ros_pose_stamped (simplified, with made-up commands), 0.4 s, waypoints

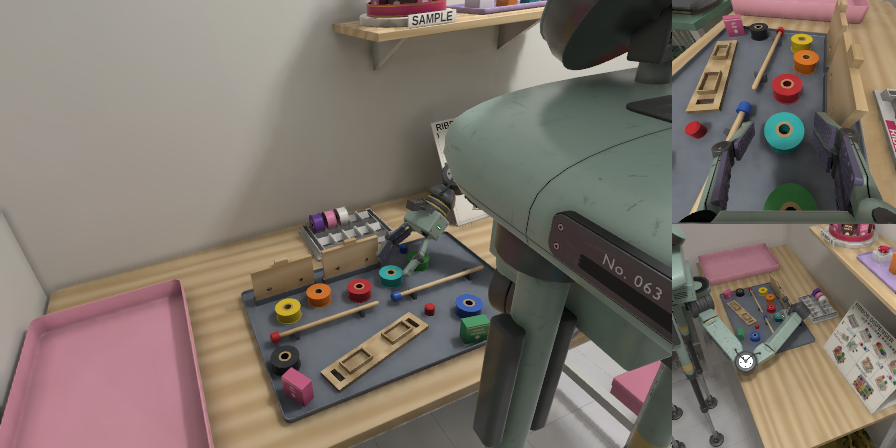R 628 39 54, -21 74 -64, 96 27 -1, 74. Base. Camera -148 392 668, 83 -23 -51, -30 -95 -7
pose: {position: {x: 0.6277, y: 0.0394, z: 0.0536}, orientation: {x: -0.548, y: -0.722, z: -0.253, w: 0.338}}
gripper: {position: 0.0736}
base: {forward: 0.0000, left: 0.0000, turn_left: 0.000}

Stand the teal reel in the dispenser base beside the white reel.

pose: {position: {x: 0.6260, y: 0.0471, z: 0.0341}, orientation: {x: -0.547, y: -0.723, z: -0.255, w: 0.335}}
base: {forward: -0.0001, left: -0.0002, turn_left: 0.000}
